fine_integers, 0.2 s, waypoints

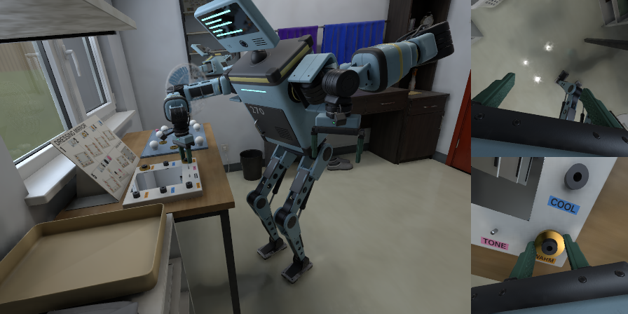R 465 -157 43, 0 0 -100, 17 -99 0, 47. L 237 460 172, -1 1 -100, 41 -91 -1, 110. Base. Camera 840 856 474, -50 -78 -39, -82 57 -9
46525,-15682,4256,-31280,-2629,-29,4665,23724,46008,17170,-30638,-6599,138,11000,0,0,0

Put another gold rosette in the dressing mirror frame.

46531,-15688,4274,-31284,-2627,-33,5945,23722,46008,17171,-30632,-6598,135,11000,-6,-15,0
